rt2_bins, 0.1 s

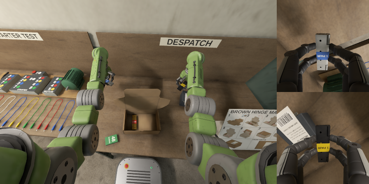R 660 -315 943, 5 -5 -100, 68 73 0, 25, tips 18 -20 146, 18 22 146, -18 21 146, -18 -20 146. L 672 278 944, 4 6 -100, -87 50 0, 25, tips 18 20 146, 18 -21 146, -18 -21 146, -18 20 146. Base. Camera 112 4 1560, 60 3 -80, 5 -100 0

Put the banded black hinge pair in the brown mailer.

0 128 128 128 128 128 128 233 128 128 128 128 128 128 128 128 128 128 128 128 128 128 128 128 128 128 233 128 128 128 128 128 128 128 128 128 128 128 128 105 124 129
